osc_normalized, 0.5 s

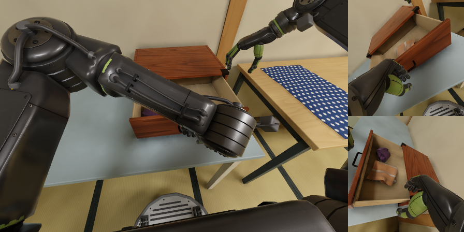R 522 -337 218, -1 1 -100, 51 86 0, 63, tips 15 8 124, 21 86 125, 4 86 125, -12 86 121, -28 88 109. L 297 -121 115, 0 1 -100, -100 1 0, 10, tips 15 -34 124, 21 -59 126, 4 -59 125, -13 -61 122, -28 -63 109. Base. Head -8 49. Camera 97 -15 465, 65 -9 -76, -14 -99 0

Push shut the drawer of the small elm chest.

[-0.004, 0.003, 0.003, 0.000, 0.000, 0.000, -0.31, 0.000, 0.000, 0.000, 0.000, 0.000, 0.000, 0.000, 0.000, 0.000, 0.000, 0.000, 0.000, 0.000, 0.000, 0.000, 0.291, -0.006, -0.278, -0.003, -0.032, 0.006, 0.78, 0.000, 0.000, 0.000, 0.000, 0.000, 0.000, 0.000, -0.006, 0.004, 0.000, 0.000, 0.000, 0.000, 0.000, 0.000, 0.000, 0.000, 0.000, 0.000, 0.000]
